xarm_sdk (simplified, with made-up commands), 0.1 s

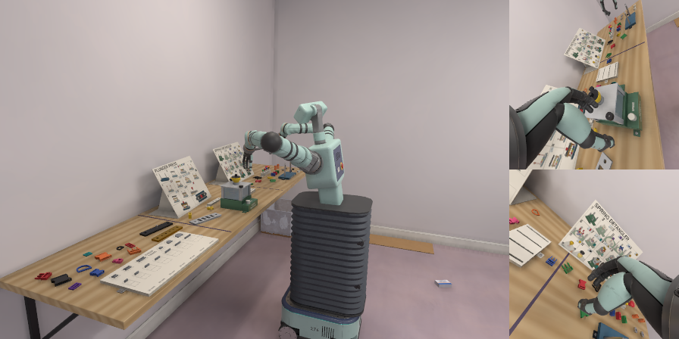R 469 -383 252, 0 1 -100, 98 -20 0, 34, tips 12 16 104, 21 63 106, 6 63 105. L 413 198 267, -1 1 -100, -70 72 1, 54, tips 13 -6 105, 20 -72 105, 5 -73 105. Base. Camera -332 1917 687, 37 -90 -22, -92 -38 1
right.set_servo_cartesian([468.6, -382.9, 251.5, -179.8, -0.4, 78.4])
right.set_gripper_position(360)
right.move_thumb(12.5, 16.2, 104.5)
right.move_index(20.5, 62.8, 105.8)
right.move_middle(5.5, 63.1, 104.8)
left.set_servo_cartesian([413.2, 198.3, 266.9, 179.3, -0.3, -135.8])
left.set_gripper_position(573)
left.move_thumb(12.8, -5.8, 104.7)
left.move_index(20.3, -72.5, 105.2)
left.move_middle(5.5, -73.0, 105.1)
base.move(0.0, 0.0, 0.0)

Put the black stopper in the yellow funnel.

right.set_servo_cartesian([468.9, -383.2, 251.3, -179.8, -0.4, 78.4])
right.set_gripper_position(359)
right.move_thumb(12.5, 16.4, 104.5)
right.move_index(19.7, 63.4, 105.7)
right.move_middle(5.5, 63.1, 104.9)
left.set_servo_cartesian([403.5, 206.1, 268.4, 178.8, -0.5, -135.9])
left.set_gripper_position(575)
left.move_thumb(12.8, -5.7, 104.7)
left.move_middle(5.4, -73.2, 105.2)
base.move(0.1, 0.0, 0.0)
